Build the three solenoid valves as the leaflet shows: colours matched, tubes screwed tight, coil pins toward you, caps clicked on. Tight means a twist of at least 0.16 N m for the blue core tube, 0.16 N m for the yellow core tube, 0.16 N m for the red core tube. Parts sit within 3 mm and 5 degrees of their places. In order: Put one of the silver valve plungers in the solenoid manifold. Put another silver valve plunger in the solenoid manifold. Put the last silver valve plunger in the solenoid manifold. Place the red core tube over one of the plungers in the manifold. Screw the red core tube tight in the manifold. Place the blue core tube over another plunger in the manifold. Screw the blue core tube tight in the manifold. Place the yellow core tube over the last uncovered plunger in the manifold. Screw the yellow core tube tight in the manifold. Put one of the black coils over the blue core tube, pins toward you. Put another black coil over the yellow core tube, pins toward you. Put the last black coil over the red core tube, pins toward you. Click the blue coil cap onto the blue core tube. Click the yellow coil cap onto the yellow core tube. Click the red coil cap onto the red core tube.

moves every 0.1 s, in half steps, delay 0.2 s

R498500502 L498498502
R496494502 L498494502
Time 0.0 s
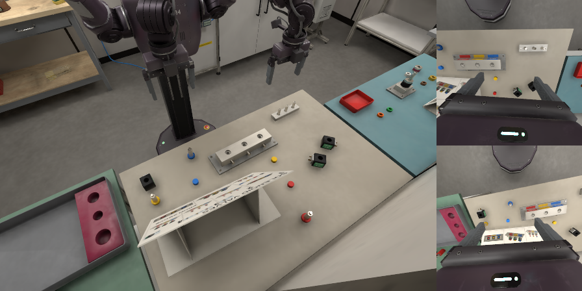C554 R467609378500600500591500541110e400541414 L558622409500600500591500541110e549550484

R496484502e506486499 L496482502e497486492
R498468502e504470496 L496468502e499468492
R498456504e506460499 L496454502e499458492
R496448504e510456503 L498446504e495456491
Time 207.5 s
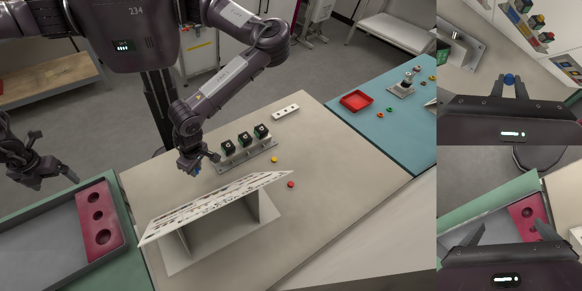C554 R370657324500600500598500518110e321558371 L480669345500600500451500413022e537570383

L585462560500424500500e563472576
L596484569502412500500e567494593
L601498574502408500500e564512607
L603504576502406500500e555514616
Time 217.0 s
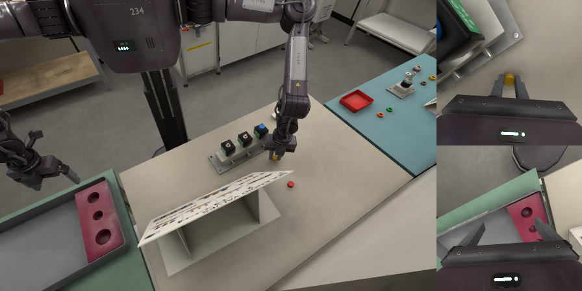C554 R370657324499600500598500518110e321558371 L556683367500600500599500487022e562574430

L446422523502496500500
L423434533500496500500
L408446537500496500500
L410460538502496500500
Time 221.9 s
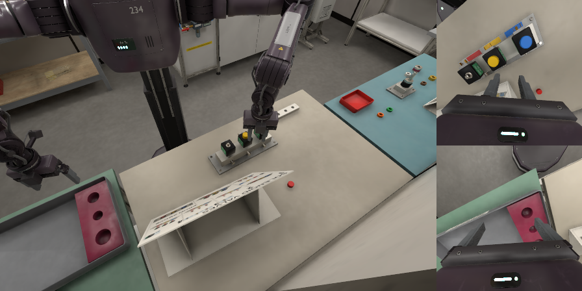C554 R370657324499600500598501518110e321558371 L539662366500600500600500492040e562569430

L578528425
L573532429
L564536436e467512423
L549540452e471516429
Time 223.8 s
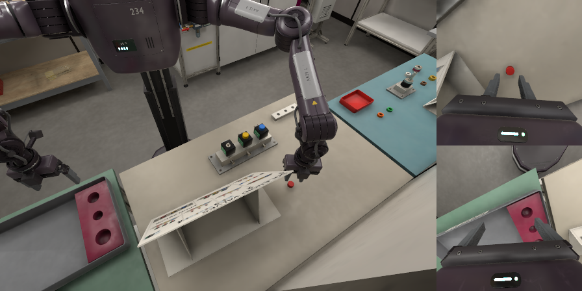C554 R370657324500600500598500518110e321558371 L568680338500600500600500492040e553575403

L500514504
L502532504
L502542504
L500544502
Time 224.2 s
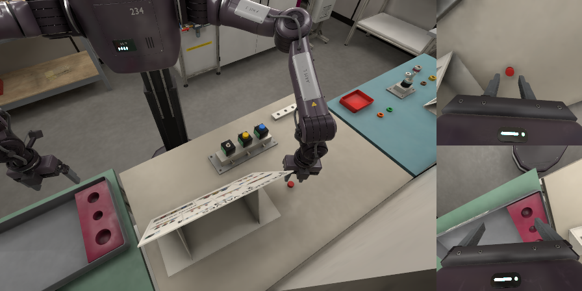C554 R370657324500600500598500518110e321558371 L568683338500600500600500492040e552577402

L500534504
L498518504
L498506502
L500502502
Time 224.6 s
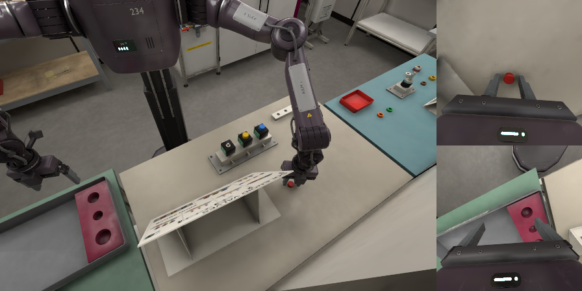C554 R370657324499600500598500518110e321558371 L568691338500600500600500491040e550581400

hold
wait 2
L498496502500500500460
hold
hold
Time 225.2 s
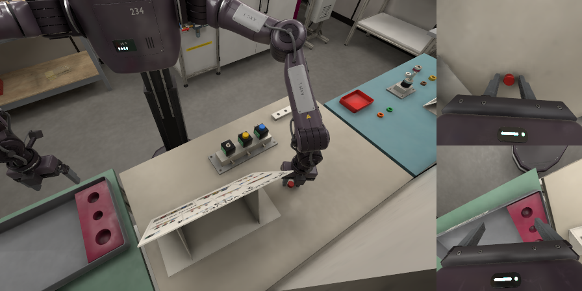C554 R370657324500600500598500518110e321558371 L568692338500600500600500492040e550582400

hold
hold
hold
hold
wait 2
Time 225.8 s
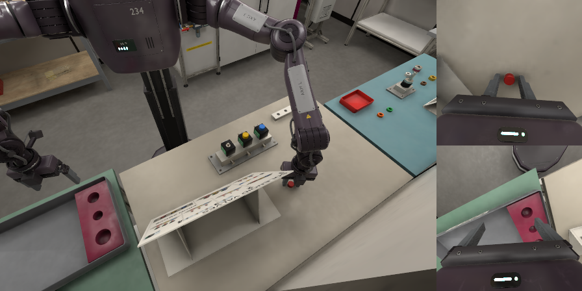C554 R370657324500600500598500518110e321558371 L568691338500600500600500492023e550582400

hold
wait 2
L500478504
L497454506
L489432511500498502500
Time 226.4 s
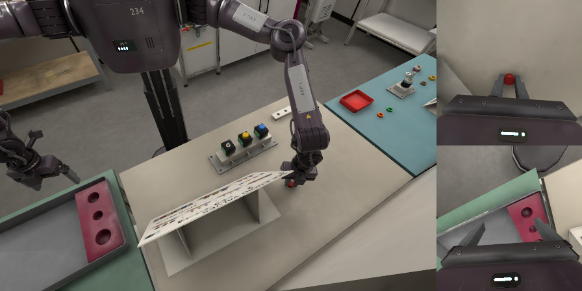C554 R370657324500600500598500518110e321558371 L568690338500600500600500491023e551581400

L478420522e523456528
L460420540
L442430557
L425450571502498500500
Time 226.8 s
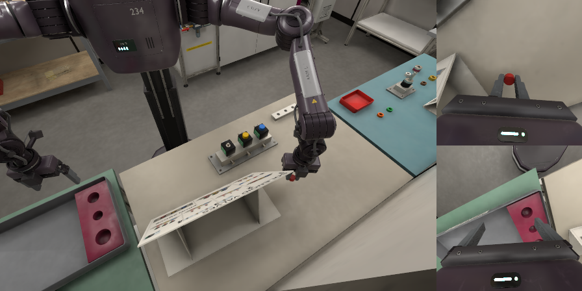C554 R370657324500600500598500518110e321558371 L563674343500600499600500492023e557572410

L410464578
L399472573
L390474562500498500500
L383474547
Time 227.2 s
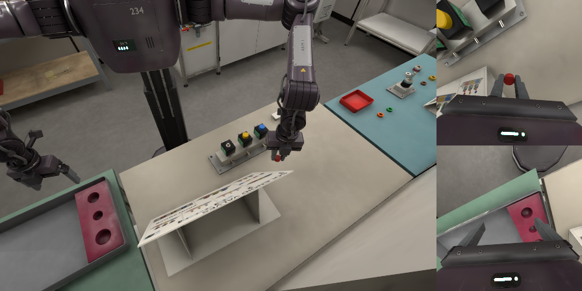C554 R370657325499600500598500518110e321558371 L548665356500600500600500493023e561570426

L380476537502498502500e494492475
L387484527e490488457
L402492521
L428500515
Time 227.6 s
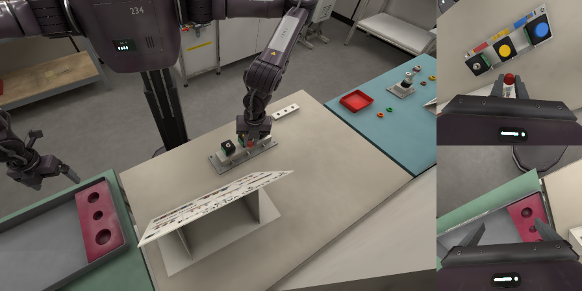C554 R370657324500600500598500518110e321558371 L522660366500600499600500495023e561568423

L457506510
L481508506500498502500
L496506504
hold
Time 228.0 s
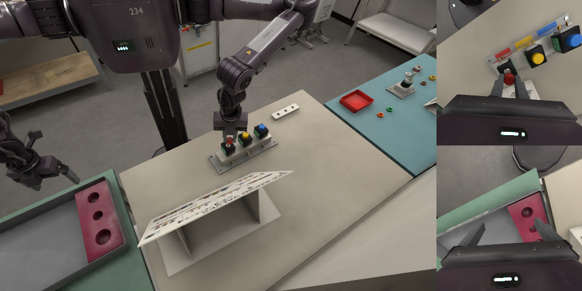C554 R370657324500600500598500518110e321558371 L509660369500600500600500495023e559569417

L500500502
hold
hold
hold
hold
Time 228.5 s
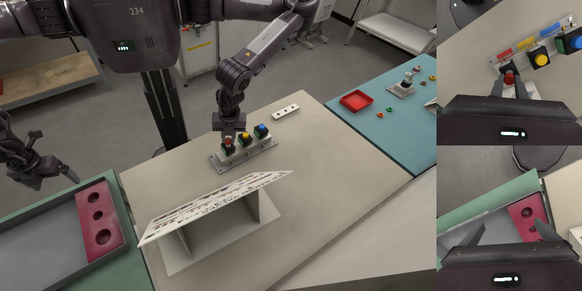C554 R370657324500600500598500518110e321558371 L508661369499600500600501496023e559569417

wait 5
L502502502500500498500
L502504504
L500510504
L500514504
L500516502
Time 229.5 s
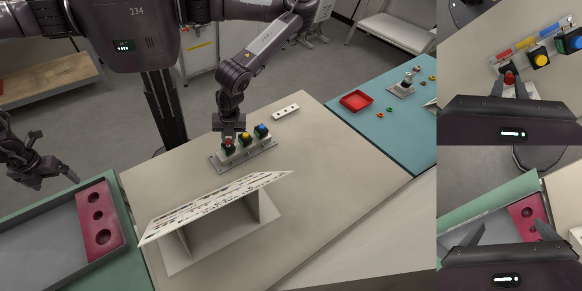C554 R370657324500600500598500518110e321558371 L509662369500600500600500496023e559569416

L502516502
L502518502
L502522502
L500510502
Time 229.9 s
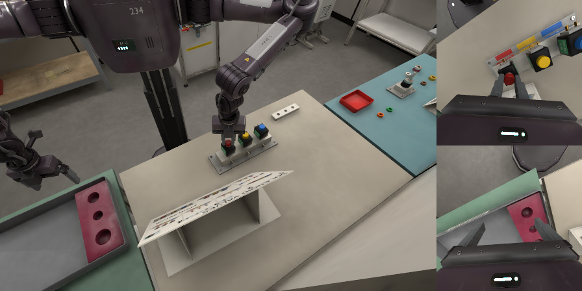C554 R370657325500600500598500518110e321558371 L509666369500600500600500496023e559571416

hold
hold
L500502502
L500498502
L500496502
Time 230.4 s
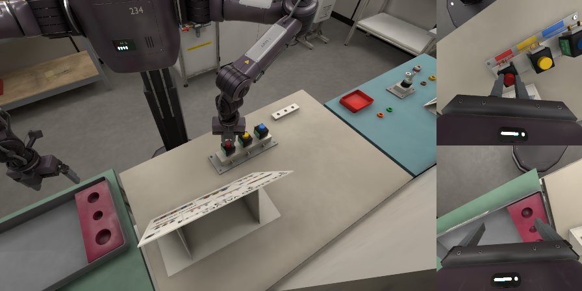C554 R370657324500600500598500518110e321558371 L509666369500600500600500495023e559571416

hold
hold
L500496502500500500517
hold
hold
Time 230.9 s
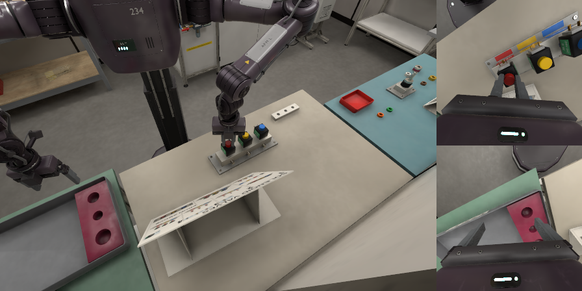C554 R370657324500600500598500518110e321558371 L509666369500600500600500495023e559571416

hold
hold
hold
L500500502
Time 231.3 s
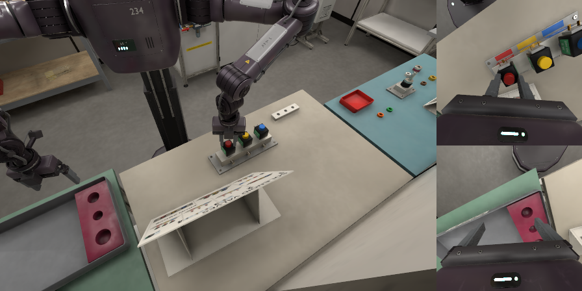C554 R370657324500600500598500518110e321558371 L509666369500600500600500495040e559571416

hold
hold
L500482502
L504466500
L521464494
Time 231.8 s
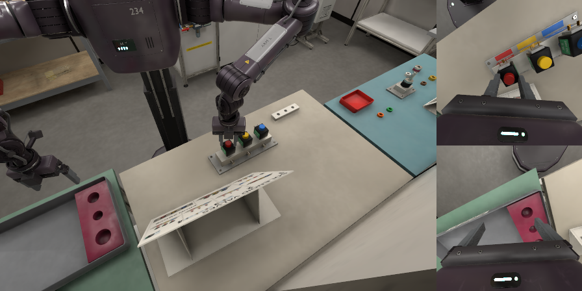C554 R370657324500600500598500518110e321558371 L509664369500600500600500495040e559570416

L542472486
L569484474e506492521
L588492466e504492518
L602498460e503494512
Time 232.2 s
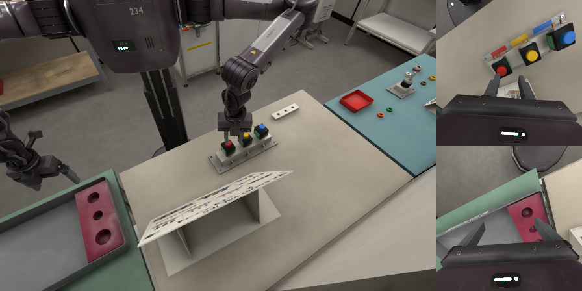C554 R370657324500600500598500518110e321558371 L518658365500600500600500495040e560568421

L607502458
L608502458
L608502458
L607502458
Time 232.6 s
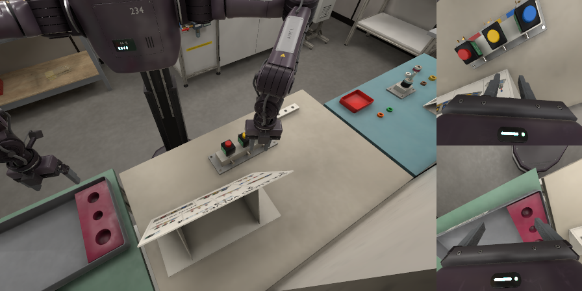C554 R370657324500600500598500518110e321558371 L541659355500600500600500495040e561568423

L600502461
L581502468
L561500476e489496465
L535498487e492494475
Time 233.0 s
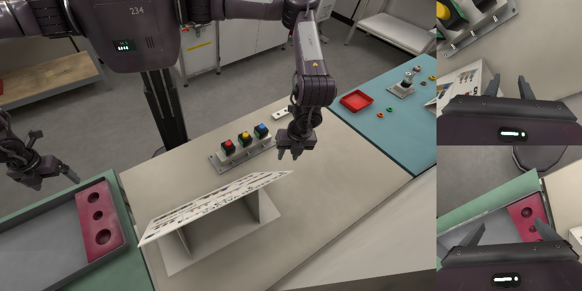C554 R370657324499600500598500518110e321558371 L563659346499600500600501495040e559568417

L517498494
L506500499
L502498500
L500498502
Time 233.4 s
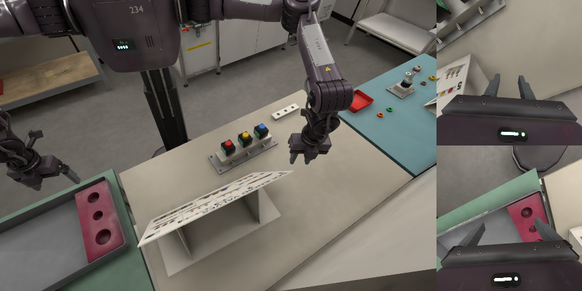C554 R370657324499600500598500518110e321557371 L569660344500600500600500495040e558567414

hold
hold
hold
hold
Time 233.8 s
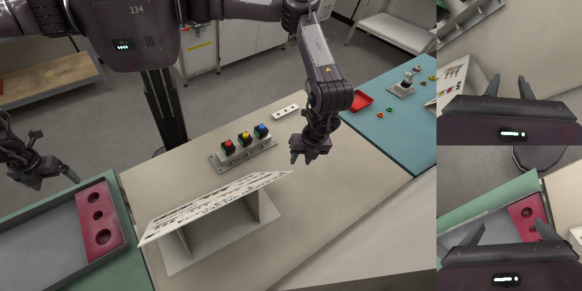C554 R370657324499600500598500518110e321557371 L569660344500600500600500495040e558567414

hold
hold
hold
hold
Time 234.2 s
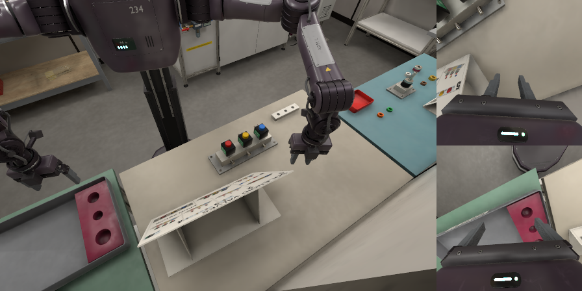C554 R370657324499600500598500518110e321557371 L569660344500600500600500495040e558567414

done
